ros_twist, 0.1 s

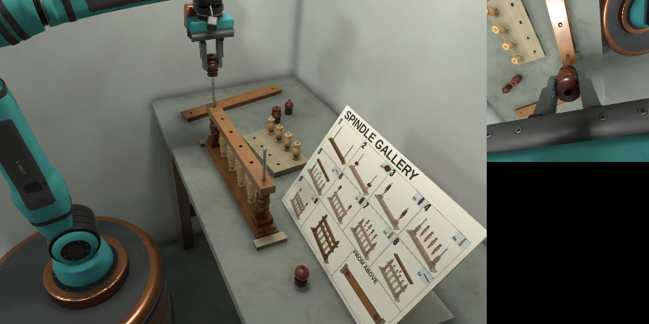R 515 112 292, 0 -1 -100, -98 -19 1, 30. Camera 413 -864 718, 15 78 -61, 98 -19 0

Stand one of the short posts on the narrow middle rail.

twist: {linear: {x: -0.001, y: -0.003, z: -0.017}, angular: {x: 0.00, y: 0.00, z: 0.00}}
gripper: {position: 0.000}
